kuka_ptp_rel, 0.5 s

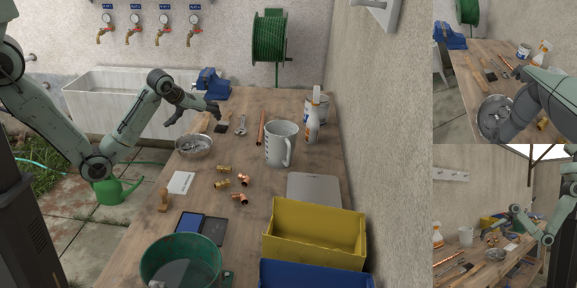R joints 50 18 121 12 -99 15, 493 -364 132, 24 17 -96, 61 -79 0, 115, tips 20 -42 127, 27 153 128, 5 154 129, -16 154 125. Torso joints 657. Camera -649 -730 749, 83 20 -52, 21 -98 -3

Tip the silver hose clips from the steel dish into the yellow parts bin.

PTP_REL {A1 -0.01, A2 0.43, A3 0.22, A4 0.02, A5 -0.63, A6 0.14}
SET_torso({t1 -39.0})
